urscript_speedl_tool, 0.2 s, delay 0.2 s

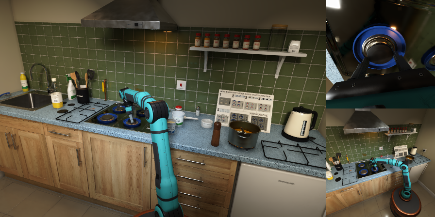R -228 692 1553, 22 97 1, -7 0 100, 69. Base. Camera 720, 1 36 93, 100 -3 0

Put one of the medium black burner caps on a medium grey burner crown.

speedl(in_tool([0.000, 0.000, 0.000, 0.00, 0.00, 0.00]), a=5)
rq_move(73)
set_base([0.000, 0.000, 0.00])
